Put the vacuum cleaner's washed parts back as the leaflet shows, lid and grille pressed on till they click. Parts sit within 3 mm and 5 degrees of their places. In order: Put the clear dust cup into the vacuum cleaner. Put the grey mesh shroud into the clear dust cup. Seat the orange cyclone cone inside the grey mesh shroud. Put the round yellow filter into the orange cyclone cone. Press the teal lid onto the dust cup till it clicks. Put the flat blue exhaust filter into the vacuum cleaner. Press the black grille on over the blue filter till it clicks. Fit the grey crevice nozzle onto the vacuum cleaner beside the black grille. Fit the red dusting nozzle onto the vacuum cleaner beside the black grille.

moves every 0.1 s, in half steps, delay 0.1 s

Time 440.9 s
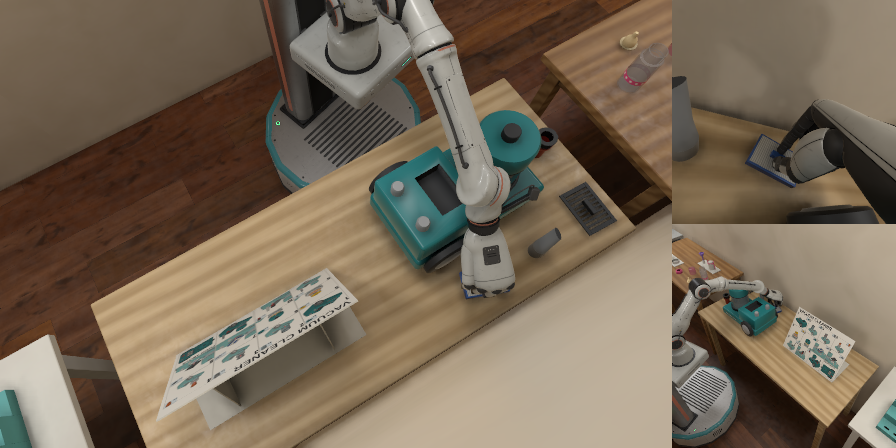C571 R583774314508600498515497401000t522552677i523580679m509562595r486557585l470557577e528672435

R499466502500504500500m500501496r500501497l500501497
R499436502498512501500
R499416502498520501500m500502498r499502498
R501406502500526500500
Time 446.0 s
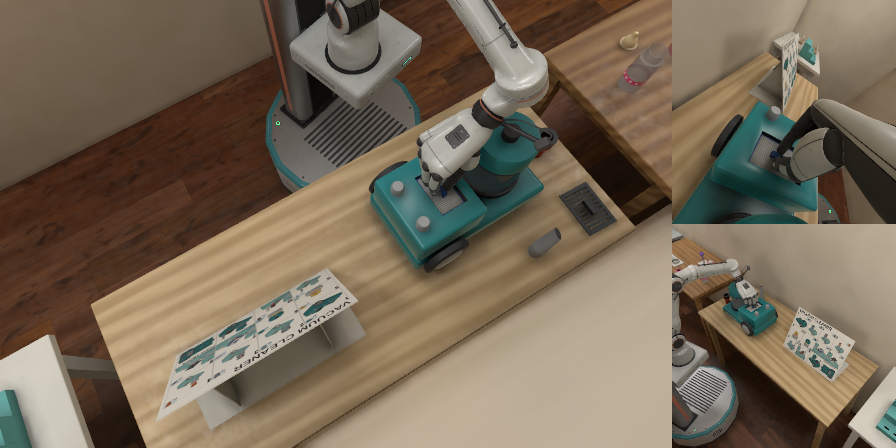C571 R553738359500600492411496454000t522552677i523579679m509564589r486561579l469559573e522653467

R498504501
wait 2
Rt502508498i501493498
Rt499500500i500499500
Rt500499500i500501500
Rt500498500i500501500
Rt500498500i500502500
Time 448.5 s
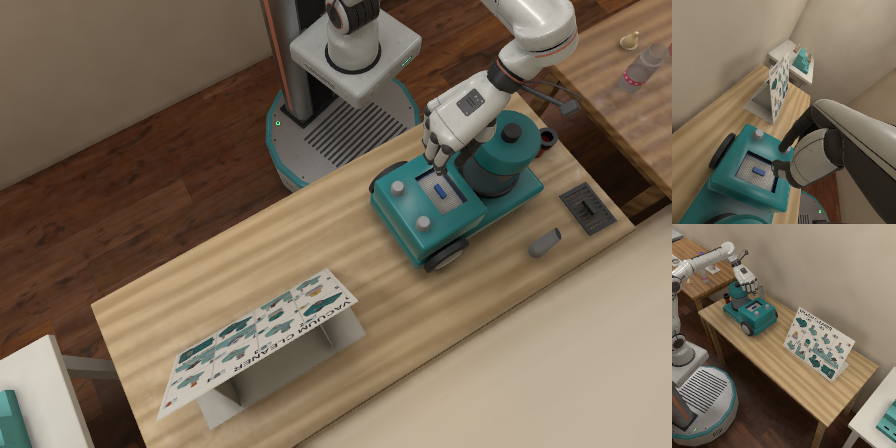C571 R553707359500600492411496454007t522546676i522587678m509562605r486557594l470555585e520652469

hold
hold
hold
hold
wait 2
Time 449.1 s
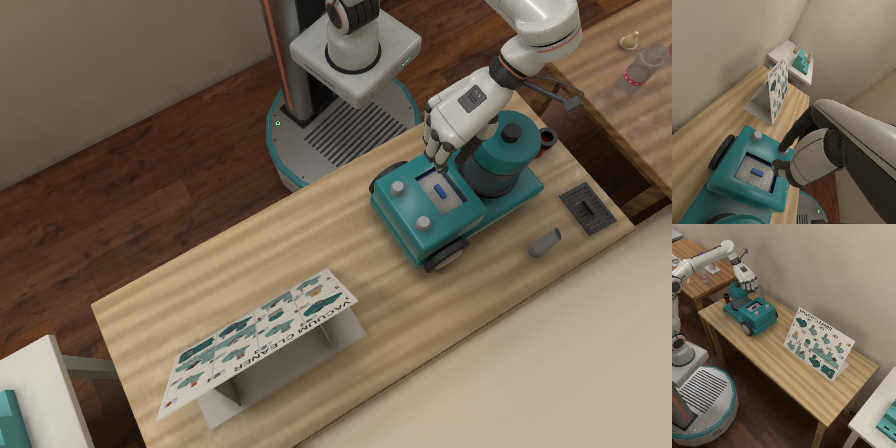C571 R553707359500600492411496454006t522547676i522587678m509562605r486557594l470555585e520652469

hold
Rt499498501i499503501
Rt499485503i498518503
Rt499464504i498540503
Rt501450500i499551498
Rt501455495i501540494
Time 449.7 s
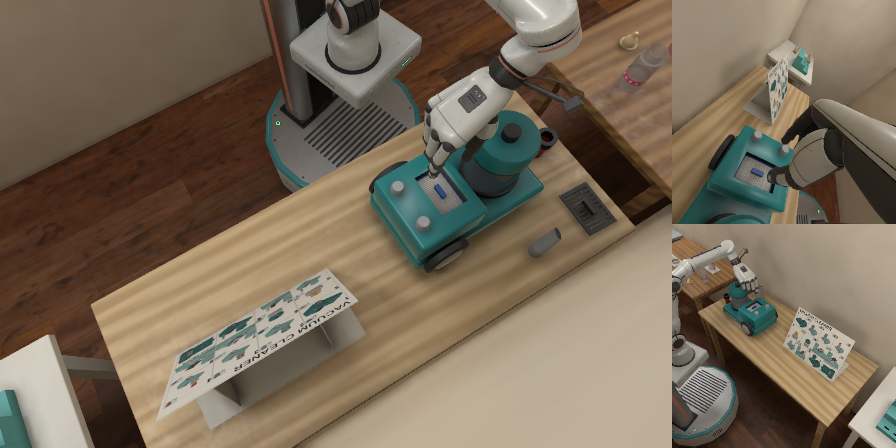C571 R553707359500600492411496454064t521510680i520628681m509562606r486557594l470555585e520652469

hold
hold
hold
hold
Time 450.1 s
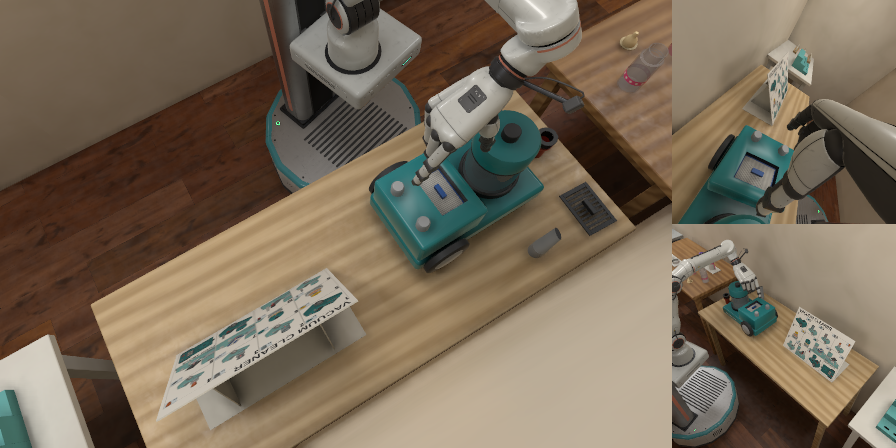C571 R553707359500600492411496454100t521484675i521649676m509562606r486557594l470555585e520652469

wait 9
R511494501t500508502i500491502
R525488501498500499500t500514502i500485502
R542488503t500516501i500484501
R553490504498500499500t500511500i500488500
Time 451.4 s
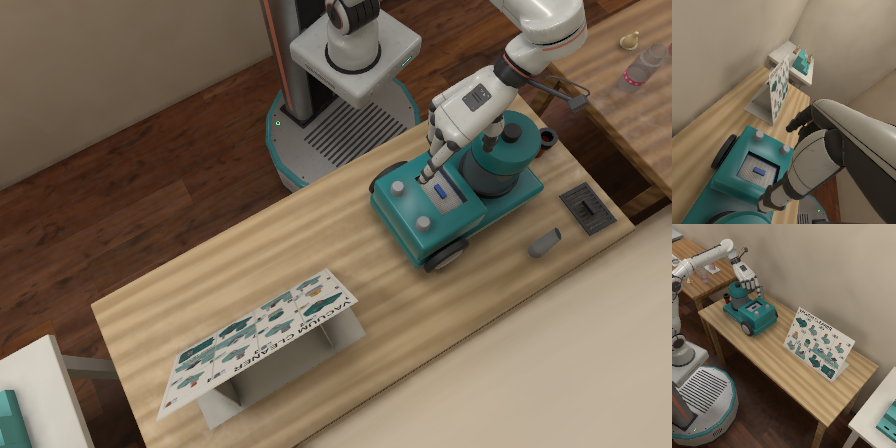C571 R556706359500600491411496454087t522492677i521639678m509562606r486557594l470555585e521652468

R565492503495500497500t500509500i500488500
R573490502495500497500t500511500i500488500
R580490503495498497500t500511500i500488500
R582492504495498495500t500509500i500488493
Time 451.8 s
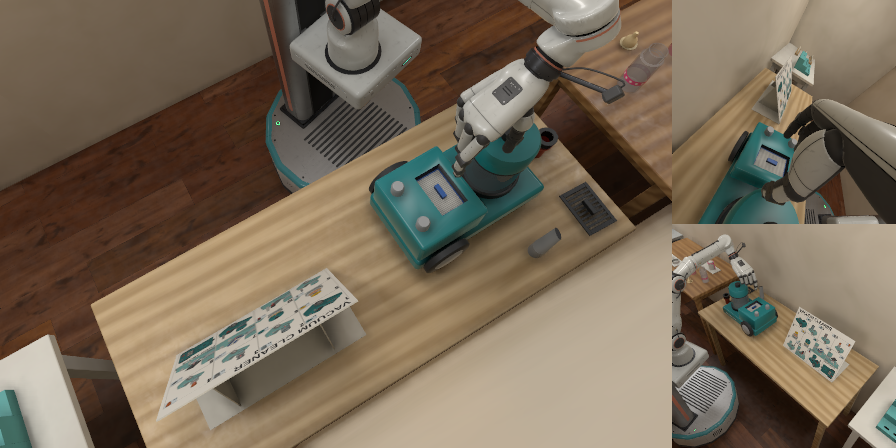C571 R570704359501599488411496454063t522508677i521621678m509562606r486557594l470555585e528655464

R582496504494500493500t500509499i500488486
R580500503494500493500t500509494i502488480
R582504502495500495500t500510488i502490487
R580510505495498495500t501508484i502490494
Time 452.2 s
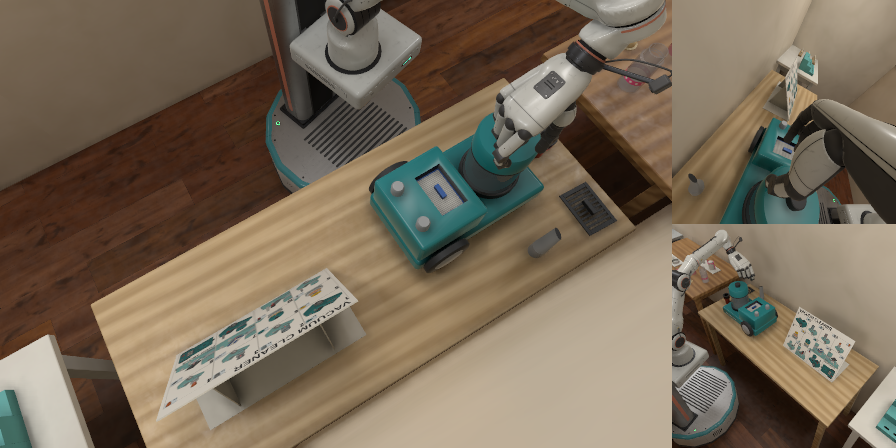C571 R588703360504599484411496454040t522521675i522603663m509562606r486557594l470555585e538661459

R578518503494498493500t499504491i501491499
R576524504494500493500t501506490
R575534502492500494500t502511494i501495500
R571540501492498494500t502510495i500496500
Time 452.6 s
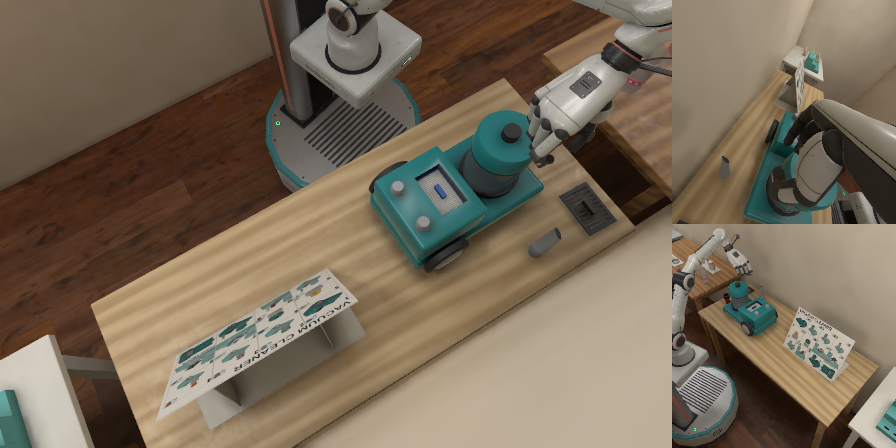C571 R606707360507598480411497454025t522531659i524592657m509562605r486557594l470555585e549669456

R567544502492498494500t501508499i500497500
R563548503492500494500
R561552504494500493500t500502500
R561552502494498493500t500502500
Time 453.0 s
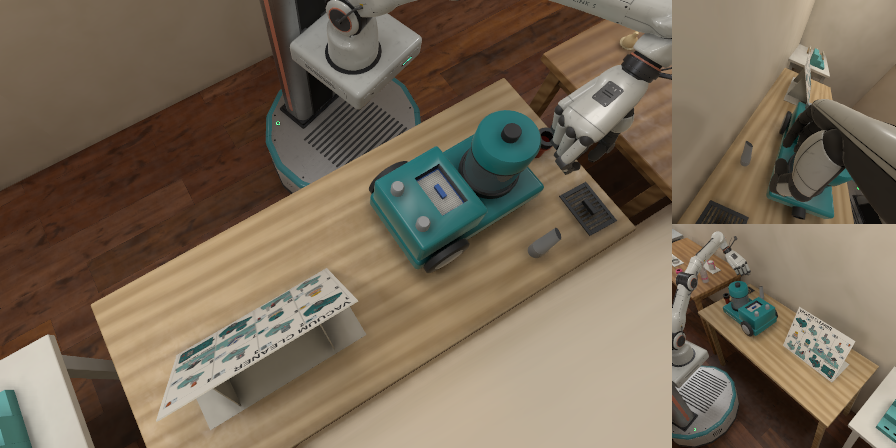C571 R624719361510596474411497455012t524542655i525589657m509562605r486557594l470555585e560679454

R559554502494498493500t500503500
R558554500492500494500t500500499i500498499
R558556500492500494500t501502498i501495498m500500498r500500498l500500498
R554560502493500496500t500501499i500498499m500500501r499500500l501500500
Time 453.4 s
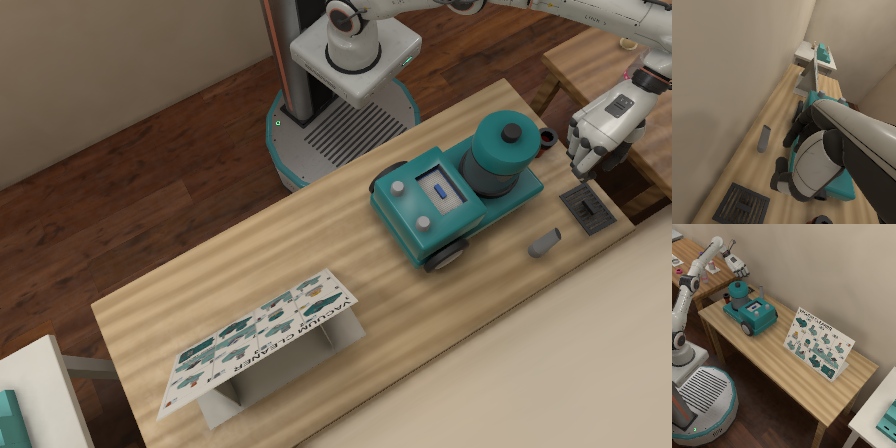C571 R638731361514594469411498455010t524544654i525588657m509562605r486557594l470555584e569690453

R551562503495498495500t500504499i500497499m500500499r500500498l500500499
R544566502494498493500t500501501i500502501m500500501r500500501l500500501
R537570500494500493500
R534574501495500495500
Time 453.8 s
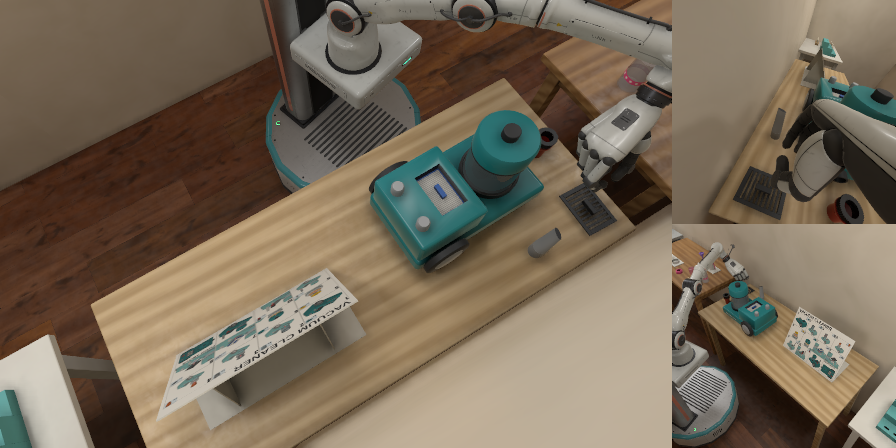C571 R647744361516592466411499454006t524547654i525586656m509561604r486557592l470555584e574698453

R527574501495500495500
R519570501495500495500
R509562502
R504556501497498497500
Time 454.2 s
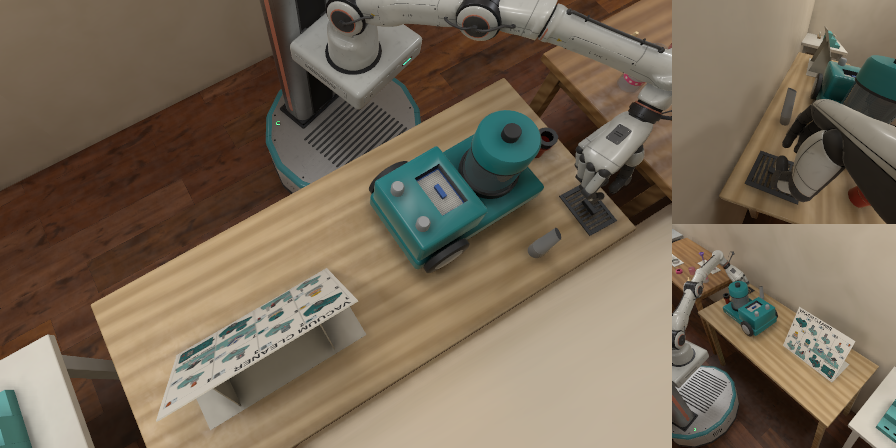C571 R654760361519590462411499455007t525546654i525587657m509562605r486557594l470555584e577705453

R502546501497498497500
R498536501
R496528501499500498500
R496520501
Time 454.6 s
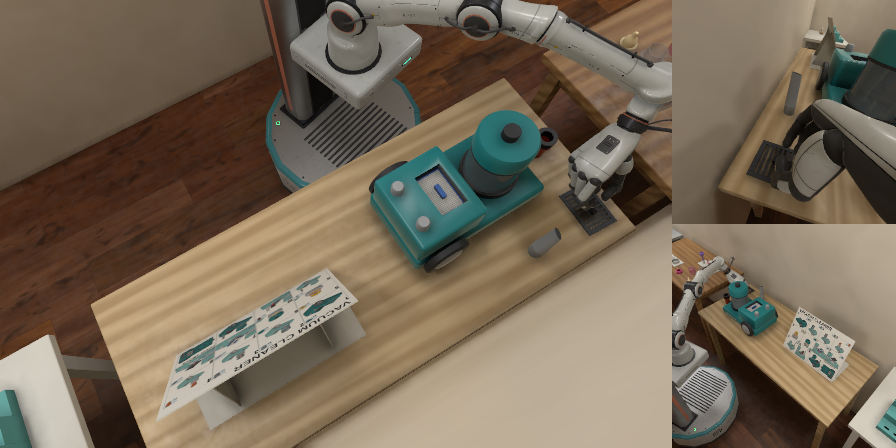C571 R655772361520589460411500454007t525546654i525587657m509562605r486557594l470555584e578705453

R498508501
R498500501
hold
hold
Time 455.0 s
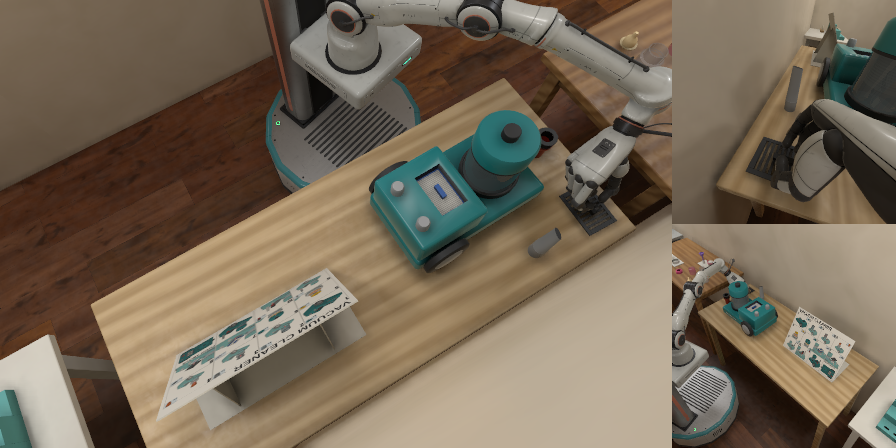C571 R655774362521589460411500454007t525546654i525587657m509562605r486557594l470555584e578705453

hold
hold
hold
R498496499
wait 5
R496498501
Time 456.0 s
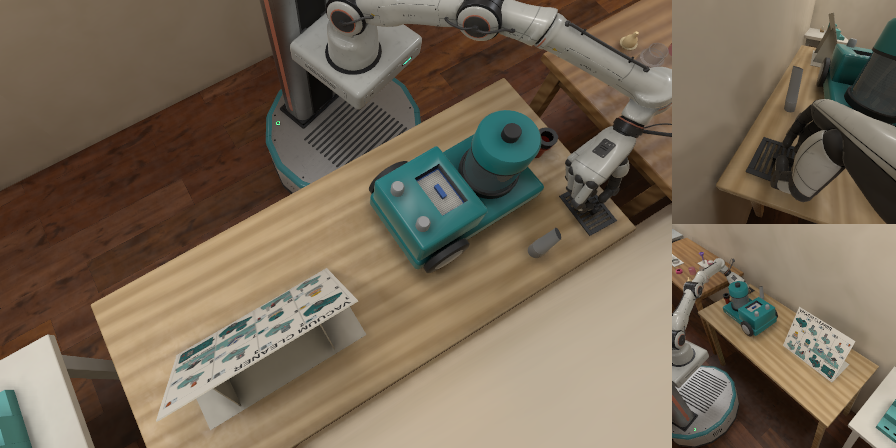C571 R655774361521589460411500454007t525546654i525587657m509562605r486557594l470555584e578705453

hold
hold
R498510501
R498522501
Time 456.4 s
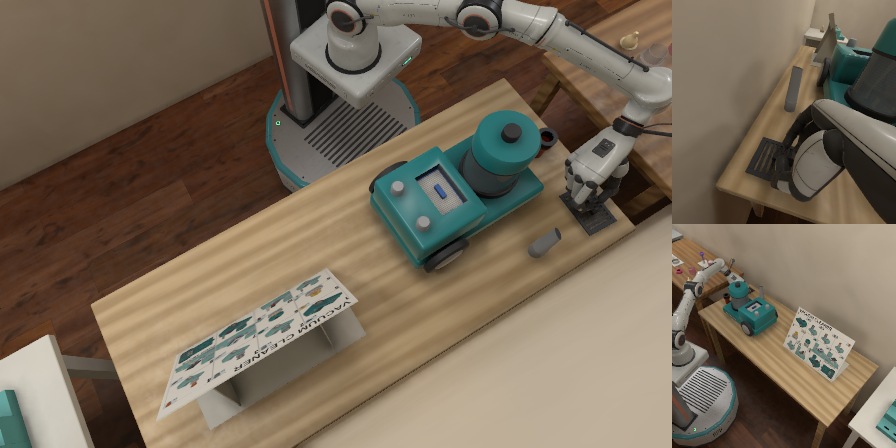C571 R655774361521589460411500454007t525546654i525587657m509562605r486557594l470555584e577705453

R496528501
R496524501
R498518501
R498514501
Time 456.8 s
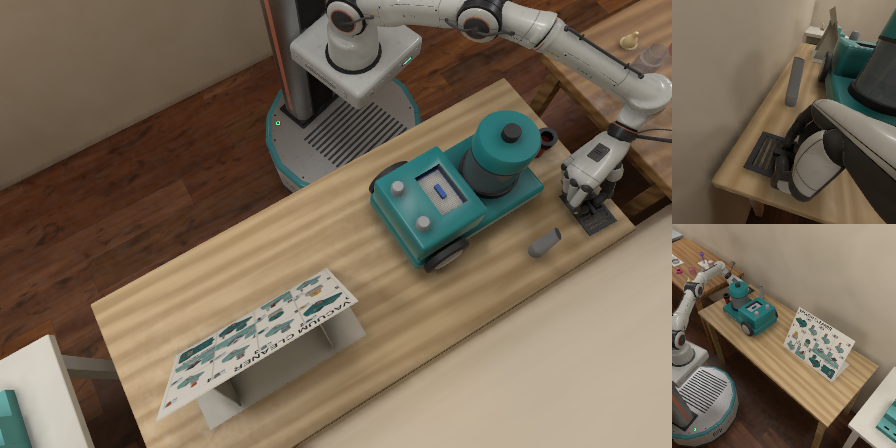C571 R655780362521589460411500454007t525546654i525587657m509562605r486557594l470555584e578706453

hold
hold
R498500499
Rt500505500i500495500
hold
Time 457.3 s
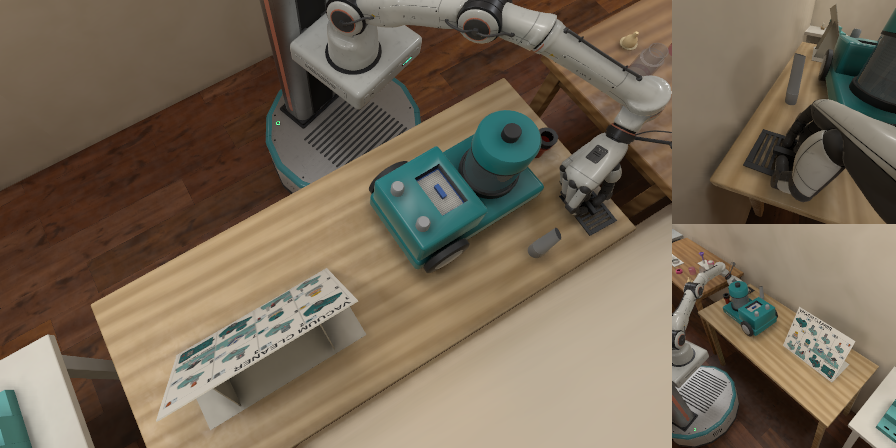C571 R655782361521589460411500454006t525547654i525586657m509562605r486557594l470555584e578707453

R498500501i500495500
Rt499498500i500495500
Ri501495500
Ri501495500
